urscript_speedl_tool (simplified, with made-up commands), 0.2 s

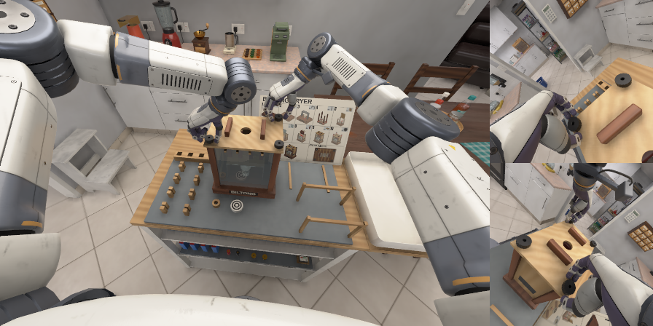R 118 382 539, 0 100 0, -99 0 -11, 34, tips 15 22 124, 24 71 125, 6 71 125, -10 40 66, -22 39 60. L -112 381 426, 0 100 0, 97 0 -24, 34, tips 15 -22 124, 23 -71 125, 6 -71 125, -10 -40 66, -21 -39 60. Base. Head 6 50. Camera 693, 0 76 65, 100 0 0

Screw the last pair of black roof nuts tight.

right: speedl(in_tool([0.000, 0.000, 0.000, 0.00, 0.00, 0.00]), a=5)
right: rq_move(163)
right: set_thumb([0.000, 0.000, 0.000])
right: set_index([0.000, 0.000, 0.000])
right: set_middle([0.000, 0.000, 0.000])
right: set_ring([0.000, 0.000, 0.000])
right: set_little([0.000, 0.000, 0.000])
left: speedl(in_tool([0.002, 0.003, 0.001, 0.00, 0.01, -0.02]), a=5)
left: rq_move(165)
left: set_thumb([0.000, 0.000, 0.000])
left: set_index([0.000, 0.000, 0.000])
left: set_middle([0.000, 0.000, 0.000])
left: set_ring([0.000, 0.000, 0.000])
left: set_little([0.000, 0.000, 0.000])
set_base([0.000, 0.000, 0.00])
set_head([0.00, 0.00])
